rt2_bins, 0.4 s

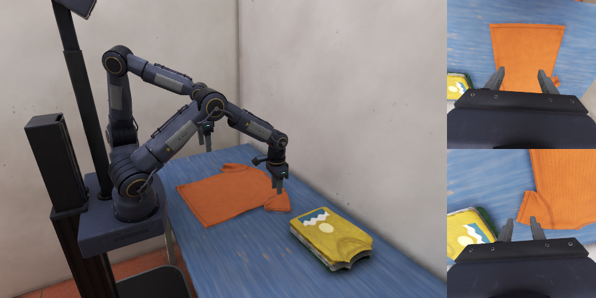R 613 -213 119, 6 -1 -100, 14 99 0, 35. L 373 -27 293, 4 1 -100, -3 100 1, 70. Base. Camera 61 -980 731, 35 84 -42, 92 -40 -4

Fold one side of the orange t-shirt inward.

0 134 128 120 129 132 155 174 115 91 81 127 133 136 173 128 128 128
